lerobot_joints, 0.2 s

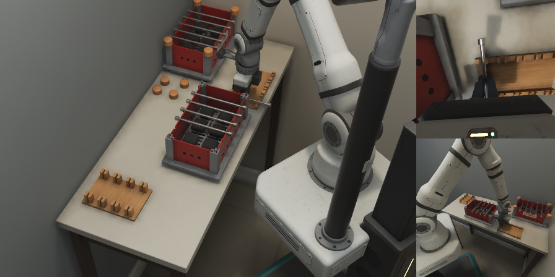R joints 5 40 121 1 20 -38, 503 -40 20, 0 0 -100, 53 -85 0, 7. Torso joints 545. Base. Camera -520 819 1271, 56 -39 -73, -57 -82 0
{"j1.pos": 5.2, "j2.pos": 39.7, "j3.pos": 120.6, "j4.pos": 0.6, "j5.pos": 19.8, "j6.pos": -37.7, "grip.pos": 7, "t1.pos": 545.0, "forward.pos": 0.0, "left.pos": 0.0, "turn_left.pos": 0.0}

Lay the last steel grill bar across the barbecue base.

{"j1.pos": 5.2, "j2.pos": 39.3, "j3.pos": 120.6, "j4.pos": 0.6, "j5.pos": 20.2, "j6.pos": -37.7, "grip.pos": 0, "t1.pos": 545.0, "forward.pos": -0.2, "left.pos": 0.0, "turn_left.pos": 0.0}
